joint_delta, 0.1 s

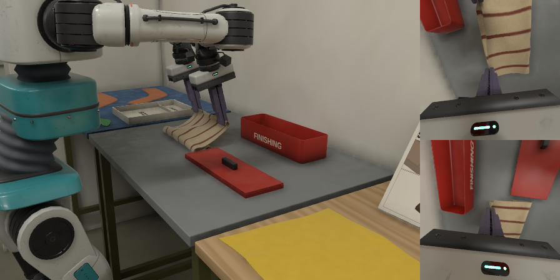R joints 87 25 -95 93 -107 82 -8, 528 -100 81, 23 -5 -97, -95 20 -24, 2. L joints 85 22 -92 84 -105 77 142, 561 71 82, 23 -5 -97, -95 20 -24, 2. Torso joints 360. Base. Camera -275 -1026 408, 60 74 -31, 77 -63 -1

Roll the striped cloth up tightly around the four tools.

R478491488458474465479498 L477477491447476465480498 B500500500
